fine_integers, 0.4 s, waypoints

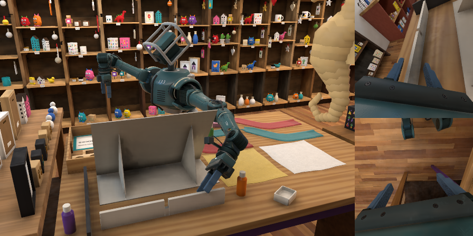R 389 -148 142, 0 0 -100, 0 100 0, 110. L 381 866 56, 82 27 -51, -12 -79 -61, 50. Base. Camera 827 1490 560, -46 -82 -33, -87 49 -1
38915,-14844,14239,7,31414,6,11000,38129,86620,5601,-22941,5480,-11421,5000,0,0,0

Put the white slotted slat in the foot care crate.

38926,-14839,14232,12,31415,4,11000,38590,86763,4544,-22948,5484,-11426,5000,-1,-12,0
